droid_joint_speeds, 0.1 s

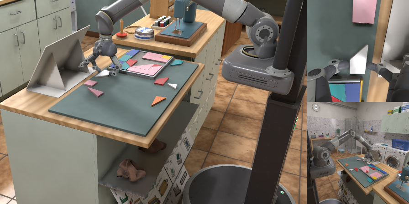R joints -22 59 -16 69 1 60 -19, 740 160 22, 4 0 -100, 99 11 4, 44, tips 0 -35 158, 30 124 157, 0 33 160, -30 125 157. Torso joints 780. Base. Camera -215 1496 756, 40 -78 -48, -88 -48 5

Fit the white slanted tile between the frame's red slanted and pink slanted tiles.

[0.00, 0.00, 0.00, 0.00, 0.00, 0.00, 0.00, 0.75, 0.000, 0.061, -0.011, 0.000, 0.000, 0.000, 0.000, -0.038, -0.001, 0.000, 0.000, 0.000, 0.000, 0.000, 0.000, 0.00]
